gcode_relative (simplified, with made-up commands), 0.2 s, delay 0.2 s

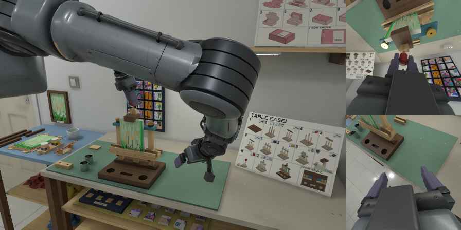R 487 -238 204, 28 68 -68, 93 -38 0, 94. L 505 126 359, 34 -2 -94, 8 100 0, 25. Base. Camera -92 -727 605, 68 68 -29, 71 -71 0

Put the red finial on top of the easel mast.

T2 G91 G1 X0.3 Y0.3 Z-3.3 A0.0 B0.0 C0.0 S0.0
